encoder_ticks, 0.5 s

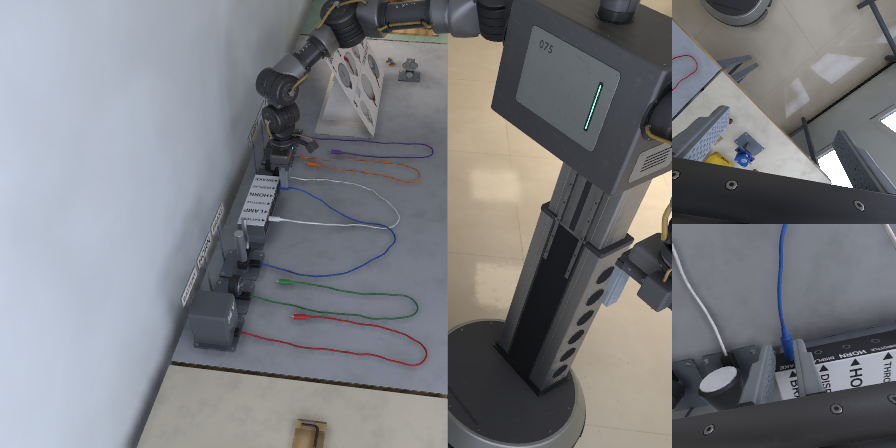R joints 70 55 -97 72 -64 -4 144, 505 -507 928, 0 0 -100, 60 80 0, 20. L joints -18 134 21 114 -68 36 137, 417 453 1332, 0 0 -100, 0 100 0, 110. Torso joints 921. Camera 993 658 1956, -35 -63 -69, -87 49 0
2841,2668,945,2863,1322,2004,3685,20,1847,3570,2290,3346,1271,2458,3601,110,921

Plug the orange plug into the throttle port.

2813,2834,942,2987,1356,1998,3682,20,1845,3570,2290,3344,1272,2457,3600,110,921
